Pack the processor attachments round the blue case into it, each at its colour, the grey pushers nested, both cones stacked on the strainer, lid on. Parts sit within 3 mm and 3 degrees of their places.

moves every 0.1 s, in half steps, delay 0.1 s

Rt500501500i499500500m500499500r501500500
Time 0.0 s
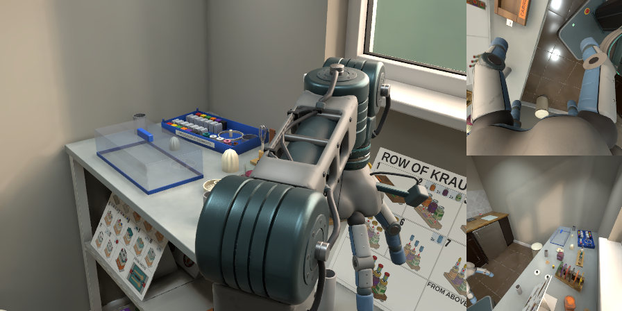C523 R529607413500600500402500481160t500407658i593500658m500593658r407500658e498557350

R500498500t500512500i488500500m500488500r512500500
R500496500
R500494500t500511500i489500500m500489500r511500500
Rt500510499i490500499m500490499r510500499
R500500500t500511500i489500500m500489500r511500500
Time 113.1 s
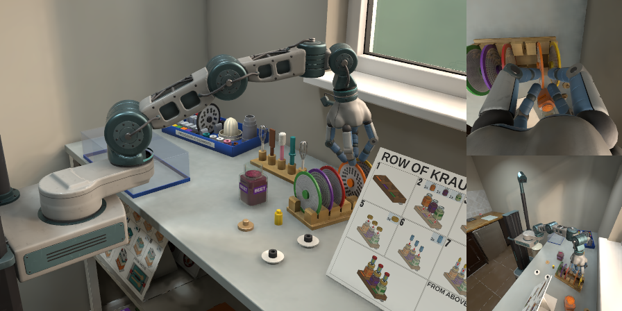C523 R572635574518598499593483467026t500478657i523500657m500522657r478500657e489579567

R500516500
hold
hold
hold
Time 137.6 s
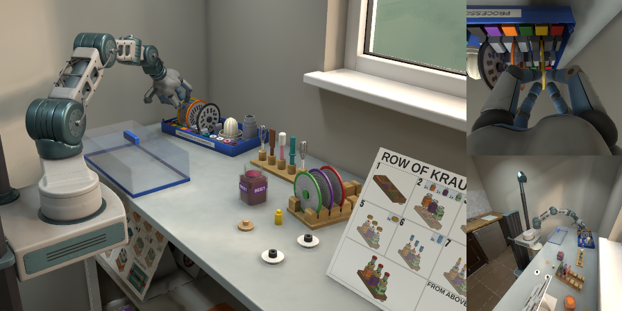C523 R447640725539576552485450585019t500481658i519500658m500519658r481500657e398573626

R510430484500504500500
R521428468499512503500
R534438445496520506500
R546450428495524509500e506470469
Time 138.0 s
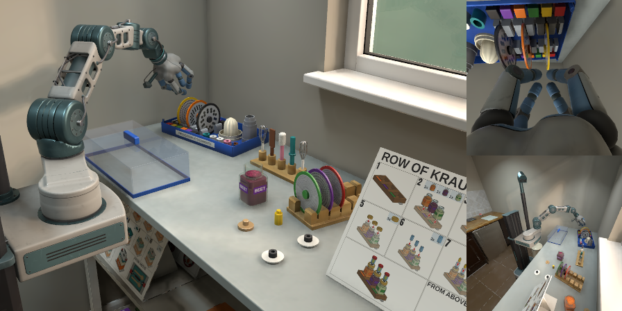C523 R450625720541577550491450586020t500480658i519500658m500519658r480500657e398567622

R554462416495528509500e505474467
R557470412493530510500
R558482410494530511500
R564490409494530511500
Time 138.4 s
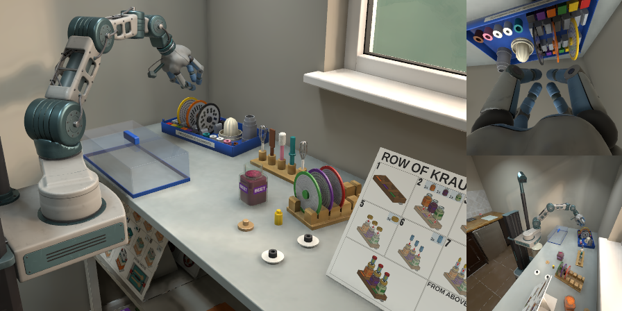C523 R461618702544581538512453587020t500480658i519500658m500519658r480500657e399561615

R561496408494530511500
R562502410494530511500
R563508412494530511500
R563510412495530513500
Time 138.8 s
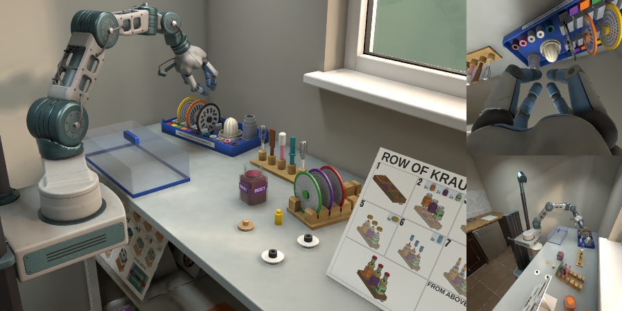C523 R474618682544586526534458584020t500480658i519500658m500519658r480500657e404556608

R563512412497530512500e528498480
R563514412496528511500
R561514413496528511500
R563516412497530512500
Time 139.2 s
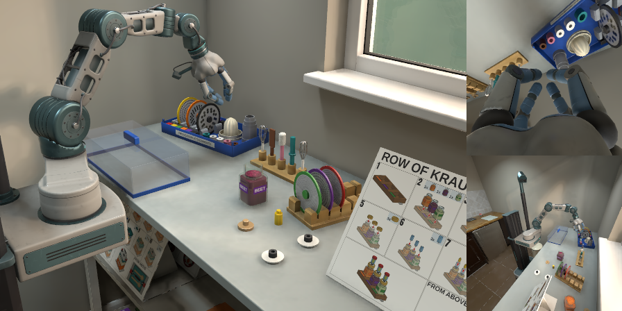C523 R487620663541590515555463575020t500480658i519500658m500519658r480500657e410555604

R563514412499532512500
R563512412501530511500
R563510412501530511500
R565510411501532511500e549508482
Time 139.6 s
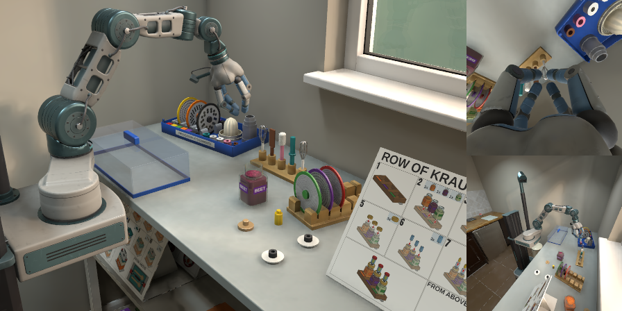C523 R501623644535594506573469561020t500480658i519500658m500519658r480500657e419554600

R564508414502532510500e552512483
R563506412502532510500e554510479
R565504411505532511500e558508473
R565506411505532511500e560512472
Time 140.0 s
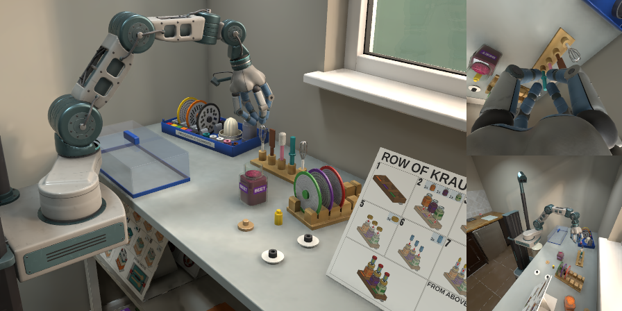C523 R514625625528596500588475541020t500480658i519500658m500519658r480500657e430556595

R563504412505532511500
R563504412505532511500
R564504409505532511500
R565506411506530513500
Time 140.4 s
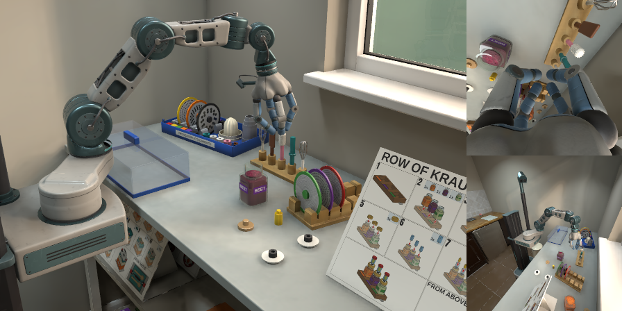C523 R527626606520598498597481517020t500480658i519500658m500519658r480500657e444558589

R565506411506530513500
R565506411505532511500
R565506411505532511500
R563506412505530511500e585542450
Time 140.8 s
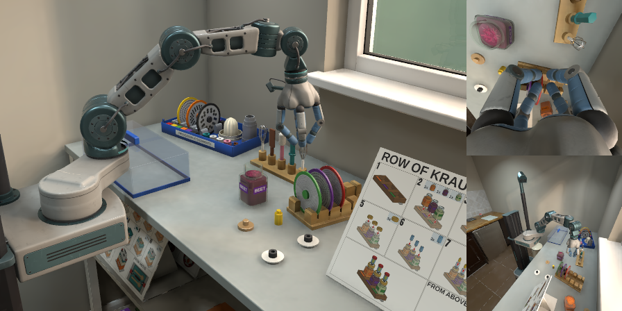C523 R541627587510599498599490493020t500480658i519500658m500519658r480500657e461563580

R564508414505528511500e587544445
R558508421504526509500
R546506437503522507500
R531502457503516505500
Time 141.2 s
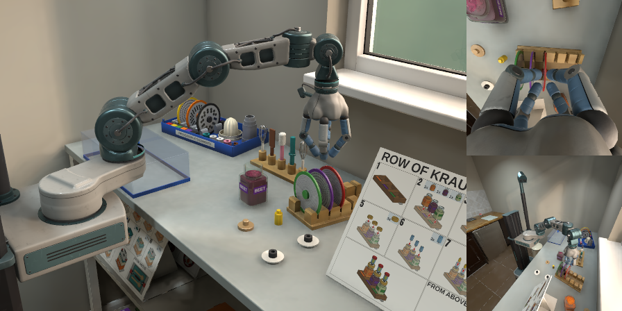C523 R553629569502600499596498473020t500480658i519500658m500519658r480500657e479570569

R517500479
hold
R502500499500500500500
R501500502
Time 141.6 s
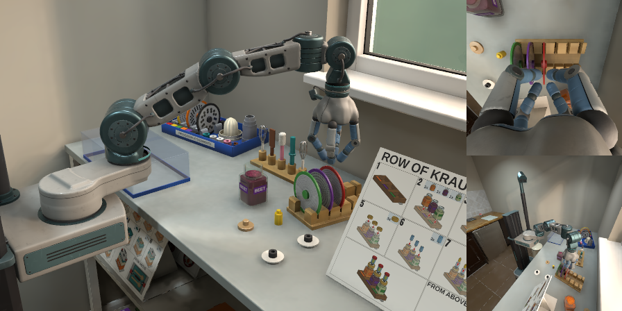C523 R556629565500600500595500468020t500480658i519500658m500519658r480500657e485574564

hold
hold
hold
hold
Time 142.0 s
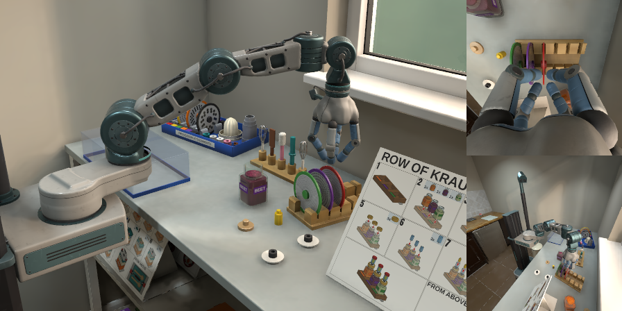C523 R556629565500600500595500468020t500480658i519500658m500519658r480500657e485574563

R500518500t500497500i503500500m500503500r497500500
R497536499500498500500
R498542501
R500536500
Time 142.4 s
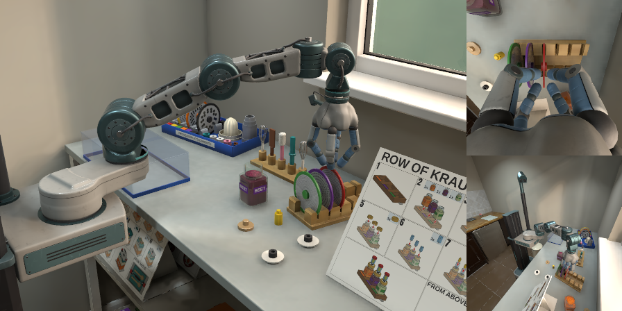C523 R556634565500600500595500469025t500478658i521500658m500522658r478500657e485577565

R499522498
hold
hold
R500500500
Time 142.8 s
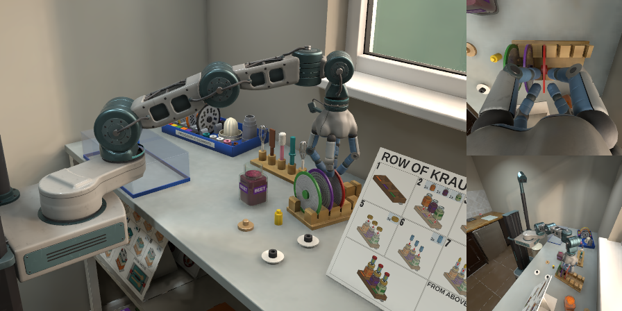C523 R556638565500600500595500469026t500477658i522500658m500522658r477500657e485582566

Rt500506500i494500500m500495500r505500500
hold
Rt500506500m500495500r505500500
Rt500506500i494500500m500495500r505500500
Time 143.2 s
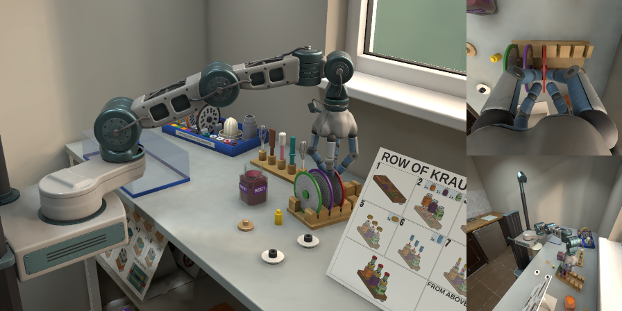C523 R556638565500600500595500469017t500482658i518500658m500519658r481500657e485582566

Rt500506500i494500500m500495500r505500500
Rt500506500i494500500m500495500r505500500
Rt500500499i500500499m500494500r505500500
Rt500504498i495500497m500497498r503500498
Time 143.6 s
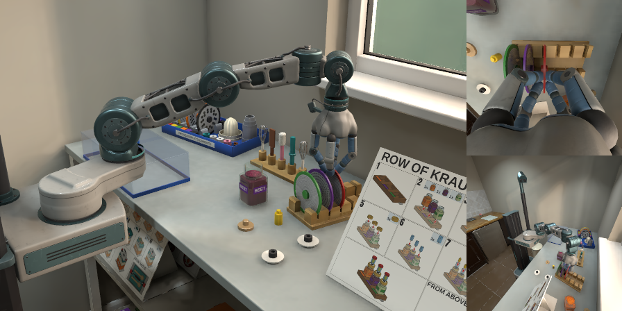C523 R556638565500600500595500469009t500487659i514500659m500515658r485500658e485582566

Rt500507496i490500495m500492496r507500496
Rt500510495i486500493m500489493r510500494
R500498500
R500488500
R500474500t500508496i488500494
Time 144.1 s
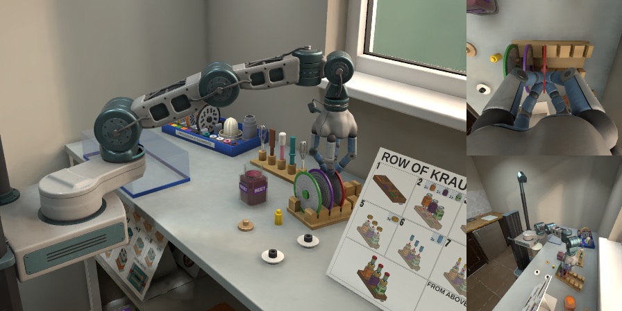C523 R556638565500600500595500469006t500488658i513500658m500513657r487500657e485582566

R500460500
R499452503500498500500e499444487
R487458515499494498500e485438496
R474472534498488496500e464442512
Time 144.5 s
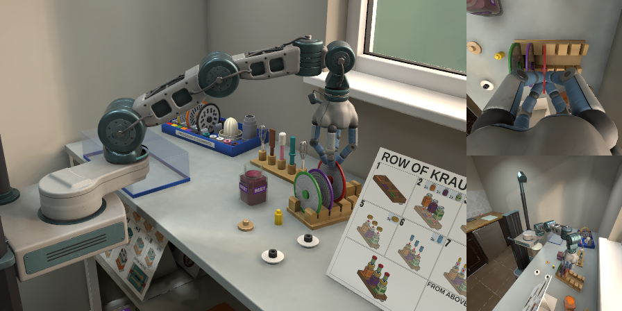C523 R556630565500600500595500470006t500488658i513500658m500513657r487500657e485574564

R453480561496480495500e443444535
R439480578494472492500e425444552
R428484583493470490500
R427486586493470490500
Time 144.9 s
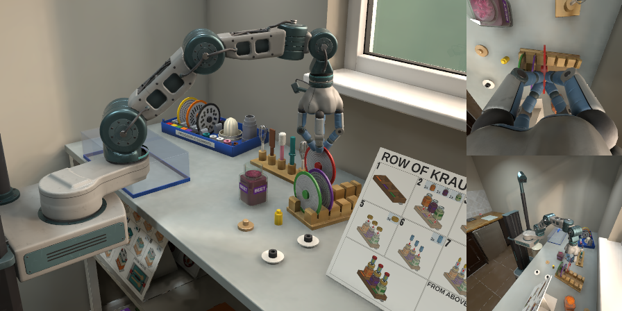C523 R548626576504600498599495483006t500488657i513500658m500513657r487500657e473561570

R427488586493468490500
R426490589493468490500
R425490587492468488500
R425490587492468488500
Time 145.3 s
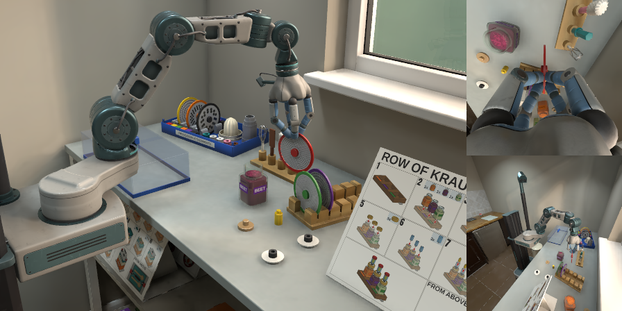C523 R532623595513599495599487507006t500488657i513500658m500513657r487500657e454553580

R425492585494468487500
R423494586494468487500
R422496584494468487500
R422498584494468487500
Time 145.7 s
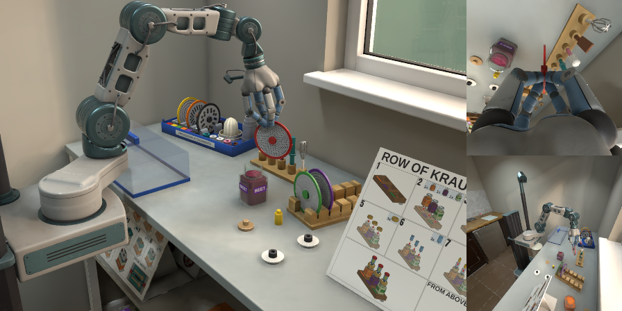C523 R516621614524597495592478531006t500488657i513500658m500513657r487500657e437548587

R421500582494468487500
R420502581494468487500
R417506578494466487500e431496518
R415508574494466487500
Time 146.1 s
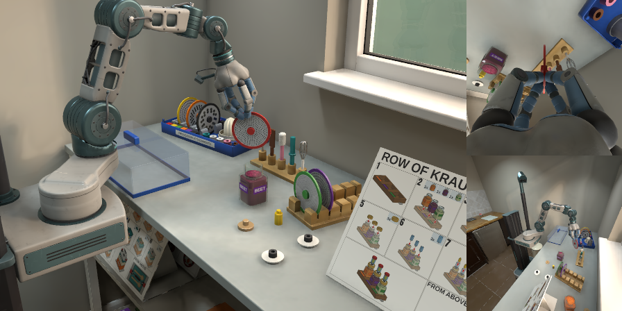C523 R500622631535594498580472553006t500488657i513500658m500513657r487500657e422545591

R412510571494466487500
R412512571495466489500
R410510568496468491500
R407508567496468491500
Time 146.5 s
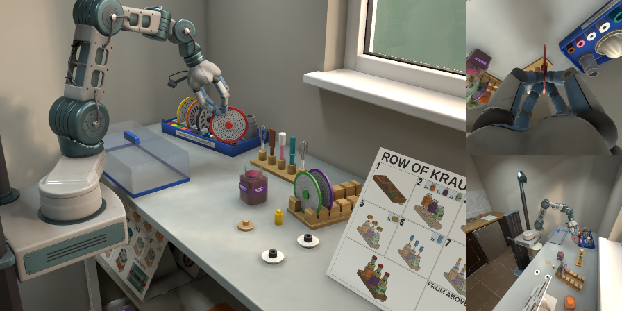C523 R482624647543590504561468573006t500488657i513500658m500513657r487500657e409545594

R409504566498468490500
R409502566498470492500
R412494567501472493500
R413488569504472494500
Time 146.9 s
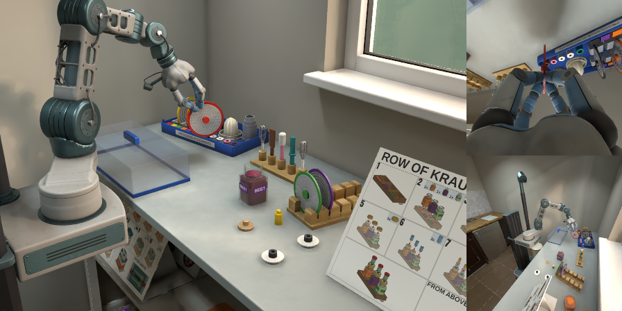C523 R462625662547587513540466585006t500488657i513500658m500513657r487500657e399545596

R416480571506474493500
R420476574506476493500
R423476577507476492500
R427476580509476491500i488499494m501490495r509499495
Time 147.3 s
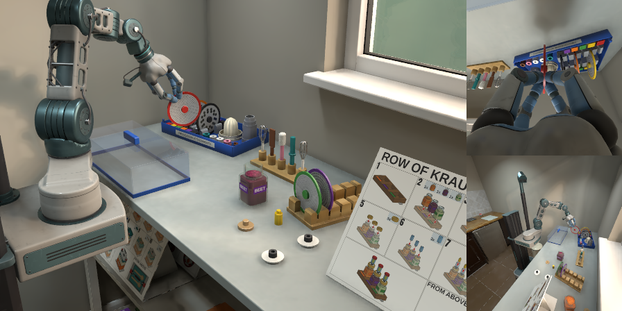C523 R444621678548584524521462590006t500488657i513500658m500513657r487500657e391546598

R434478585509476491500i488499494m501490495r509499495e468518530
R441484593509476491500i488499494m501490495r509499495
R457494599509478491500i488499494m501490495r509499495
R479506604507480492500t500507497i488499494m501490495r509499495
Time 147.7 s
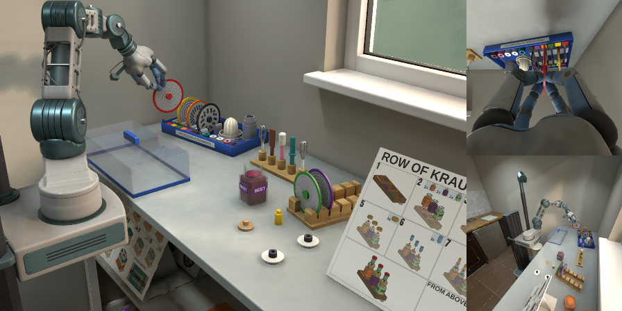C523 R429617697547580538502456590006t500488657i513500658m500513657r487500657e385550605

R509524601506482495500i488499494m501490495r509499496
R532542593505486496500i488499494m501490495r509499496
R553552577501490497500i488499494m501490494r509499495
R563554561499494498500i488499494m501490494r509499495
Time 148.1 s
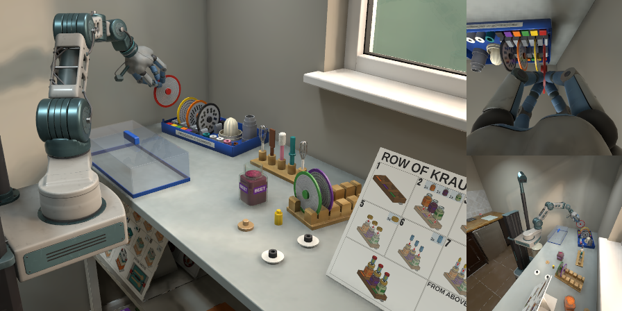C523 R429621718545576546489453588006t500488658i513500658m500513657r487500657e388560620

R554544541500496500500i488499494m501490494r509499495
R537530523500498500500i488499494m502490495r509499495
R522514510i488499494m502490495r509499495
R511506506i488499494m502490495r509499495
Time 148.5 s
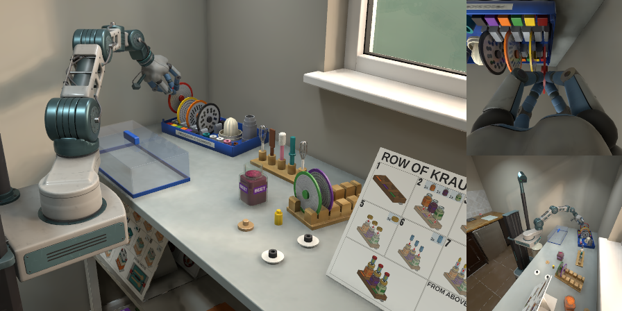C523 R439631728544577546487455588006t500488658i513500658m500513657r487500657e396572629

Ri488499494m502490495r509499495
R503500501i488498494m502490495r509498495
R502500499i488498494m502490495r509498495
Ri488498494m502490495r509498496
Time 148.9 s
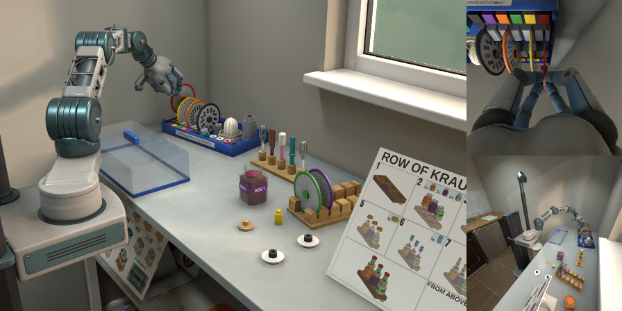C523 R441632729544577547486454588006t500488658i513500658m500513657r487500657e397573630

Ri488498494m502490495r509498496
Ri488498494m502490495r509498496
Ri488498494m502490495r509498495
Ri488498494m502490495r509498495
R502502499i488498494m502490495r509498495
R502512499500498500500i488498494m502490495r509498495
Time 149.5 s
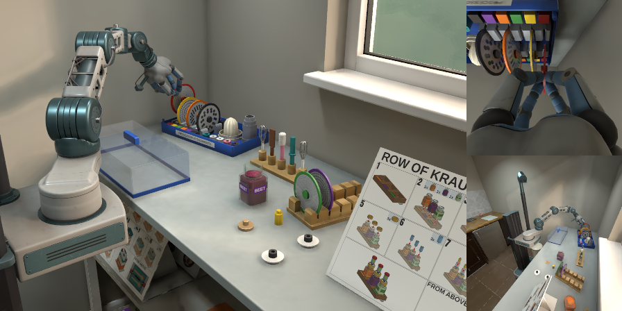C523 R441632729544577547486454588006t500488658i513500658m500513657r487500657e397573630

R503524501i488498494m502490495r509498496
R503526501499498498500i488498494m502490495r509498496
R502524499i488498494m502490495r509498496
R499524498i488498494m502490495r509498495
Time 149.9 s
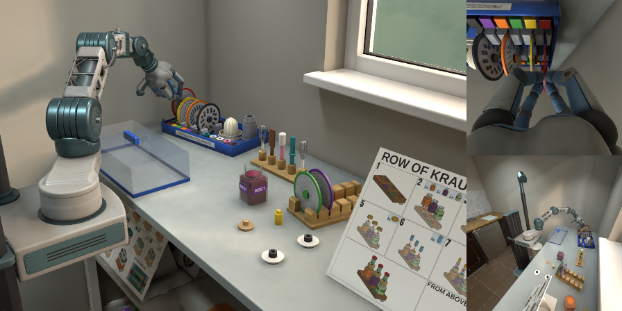C523 R441637729544577547485455588006t500488658i513500658m500513657r487500657e398574630

R499526498i488498494m502490495r509498495
R500528500i488498494m502490495r509498495
R500526500i488498494m502490495r509498495
Ri488498494m502490495r509498495
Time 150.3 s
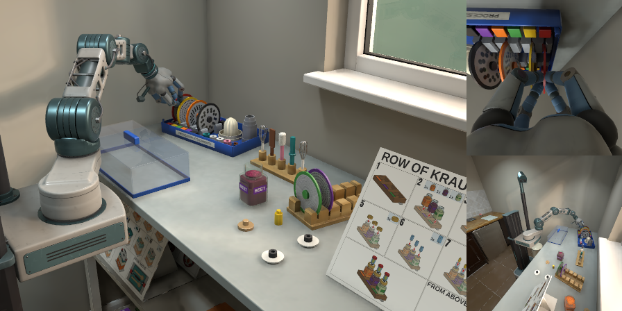C523 R441642729544576547485455588006t500488658i513500658m500513657r487500657e398575631

R500504500t501508496i488498494m502490495r509498496
Ri488498494m502491495r509498496
Ri488498494m502491495r508498496
R501500497t500506497i491499495m502493496r507499496
Rt500502499i497500499m501498499r502500499
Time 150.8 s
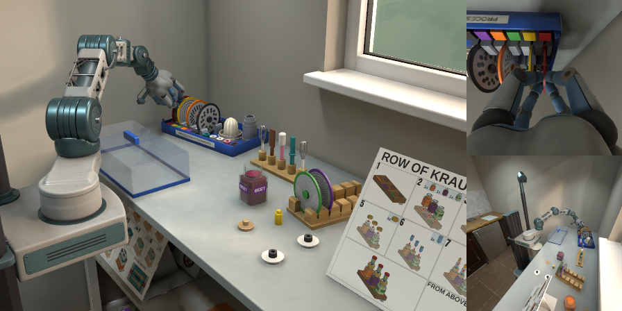C523 R441644729544576547485455588006t500488658i513500658m500513657r487500657e398576632

R500500500t500499500i501500500m500501500r499500500
Rt500497500i503500500m500503500r497500500
Rt500496500i504500500m500504500r496500500
hold
